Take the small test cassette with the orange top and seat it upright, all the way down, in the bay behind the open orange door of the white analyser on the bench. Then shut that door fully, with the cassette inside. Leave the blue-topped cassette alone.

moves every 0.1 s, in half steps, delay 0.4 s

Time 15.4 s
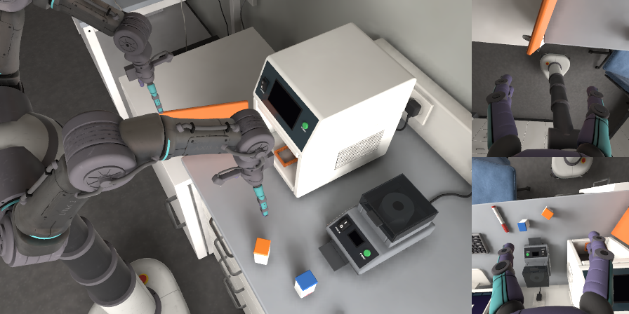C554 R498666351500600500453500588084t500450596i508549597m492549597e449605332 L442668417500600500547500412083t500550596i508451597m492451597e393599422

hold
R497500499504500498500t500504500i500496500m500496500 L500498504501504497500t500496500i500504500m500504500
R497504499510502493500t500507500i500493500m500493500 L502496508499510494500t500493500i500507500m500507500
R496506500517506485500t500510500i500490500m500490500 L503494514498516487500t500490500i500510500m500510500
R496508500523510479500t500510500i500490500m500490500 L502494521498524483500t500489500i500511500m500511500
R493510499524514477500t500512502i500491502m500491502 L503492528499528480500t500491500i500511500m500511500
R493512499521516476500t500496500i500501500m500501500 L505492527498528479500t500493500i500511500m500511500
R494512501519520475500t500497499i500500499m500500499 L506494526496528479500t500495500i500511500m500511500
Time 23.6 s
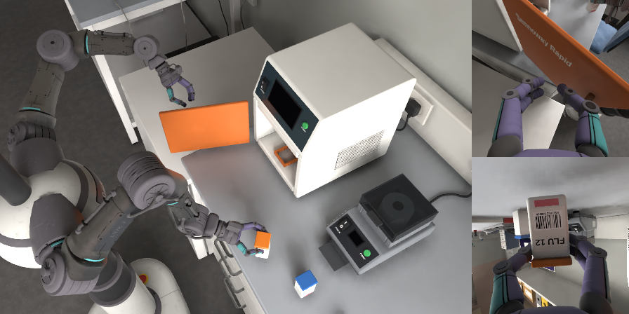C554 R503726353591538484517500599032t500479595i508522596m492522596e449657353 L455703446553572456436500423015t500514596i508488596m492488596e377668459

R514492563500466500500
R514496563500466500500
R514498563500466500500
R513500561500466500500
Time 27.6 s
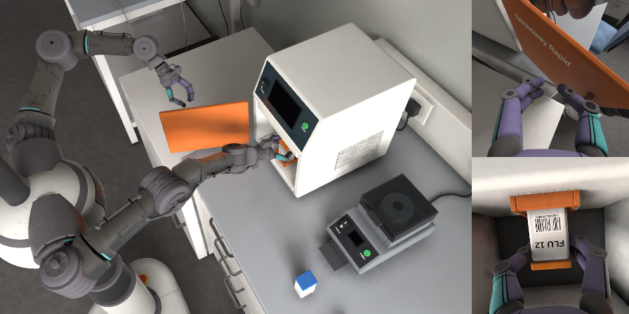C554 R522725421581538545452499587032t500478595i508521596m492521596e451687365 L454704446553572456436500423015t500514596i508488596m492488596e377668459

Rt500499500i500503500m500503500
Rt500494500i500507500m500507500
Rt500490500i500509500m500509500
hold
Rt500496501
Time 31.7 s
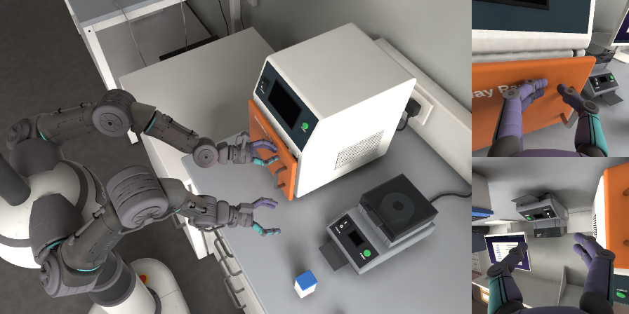C554 R510713361592538509491499600054t500467596i508532597m492532597e450649340 L512705401597520511511500401013t500513596i508491594m492488596e423670407

Li500484507m500491504
Li500482507m500490504
Li500481507m500490504
R507504501 Li500479507m500489504
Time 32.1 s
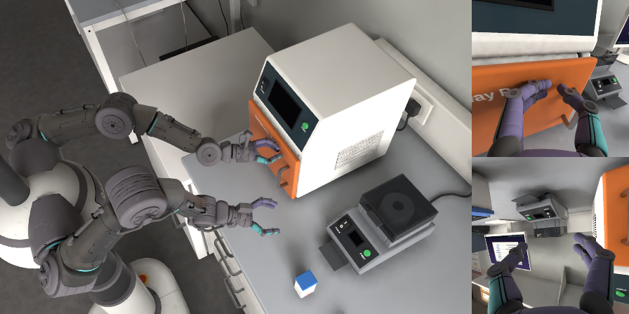C554 R510713361592538509491499600054t500467596i508532597m492532597e450649340 L514705403598519512512500401008t500513596i508495592m492492594e423673407

R510504502 Li500478506m500488504
Li500477506
Li500475506m500487504
Li500474506
Li500473505m500486503
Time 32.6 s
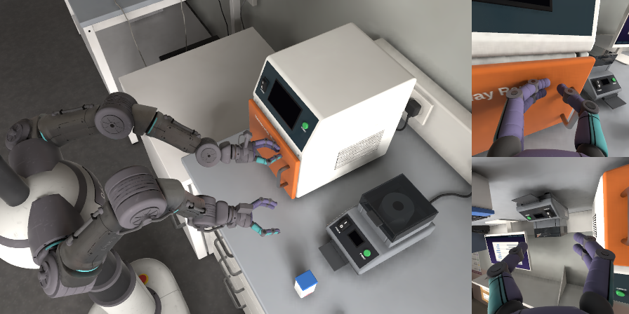C554 R510713361592538509491499600054t500467596i508532597m492532597e450649340 L513705402598519511512500401010t500513596i508494594m492491596e423673407

L509500509t500501500i500471504m500485503
L490496507t500505500i500466503m500480502e494482519
L462492506t500508500i500461500m500475501e482460539
L431484501t500510500i500459496m500475498e473446548
L416480493t500509499i500474493m500494498e465438541
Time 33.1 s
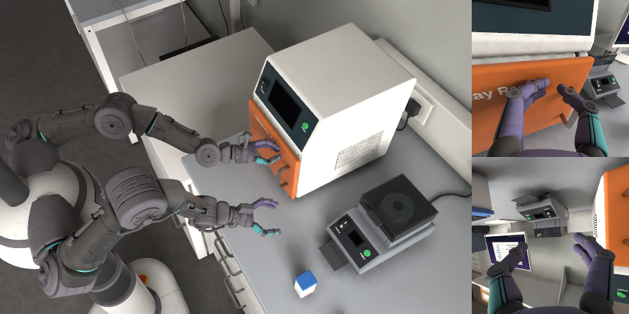C554 R510713361592538509491499600054t500467596i508532597m492532597e450649340 L513705402598519511511500401011t500513596i508493595m492490596e423673407

L419482487t500506500i500507500m500505499
R502500499 L435486491t500503500i500520502m500510500
L455490496i500521502
R500500500 L474494498
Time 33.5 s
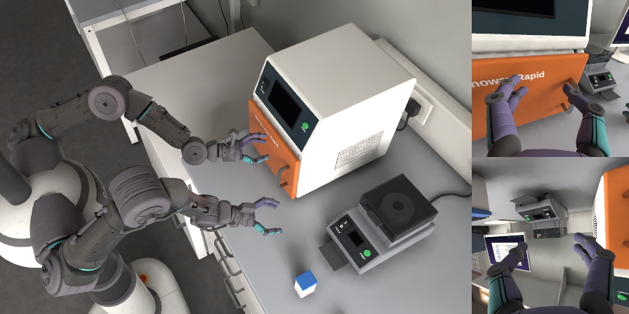C554 R511714362592538509491499600054t500467596i508532597m492532597e450649340 L503703402598519512512500401050t500522596i508456596m492465597e420665414

Li500506500
L497500499
hold
R498498501
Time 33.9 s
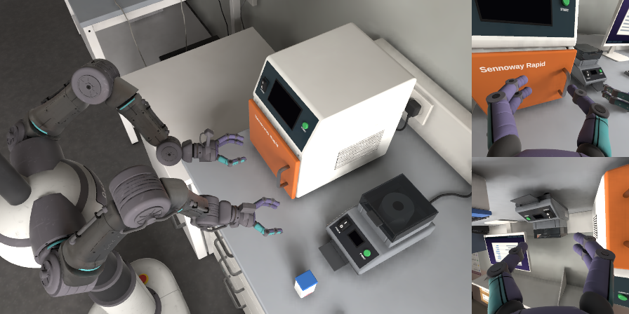C554 R511714362592538509491499600054t500467596i508532597m492532597e450649340 L491700400598519511511500401043t500526596i508471597m492474597e414656417

hold
hold
hold
hold
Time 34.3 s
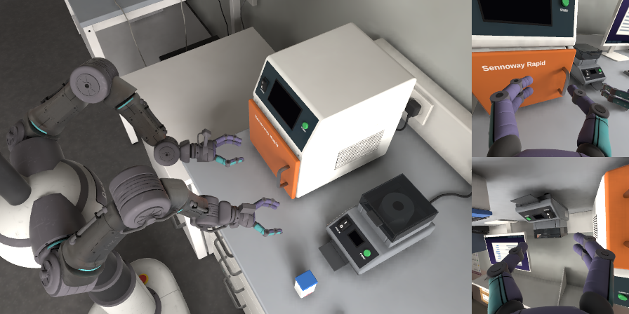C554 R511714361592538509491499600054t500467596i508532597m492532597e450649340 L490700400598519511511500401041t500526596i508474597m492474597e413655418

hold
hold
hold
hold
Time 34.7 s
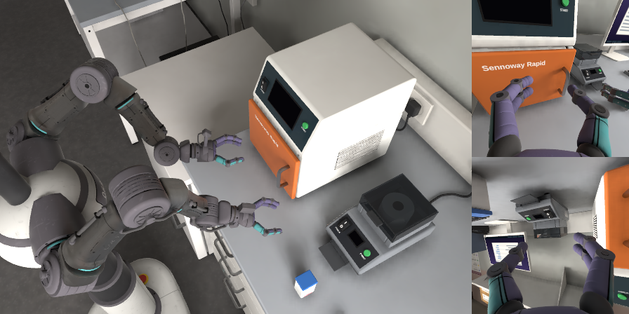C554 R511714361592538509491499600054t500467596i508532597m492532597e450649340 L490700400598519511511500401041t500526596i508475597m492474597e413655418

done
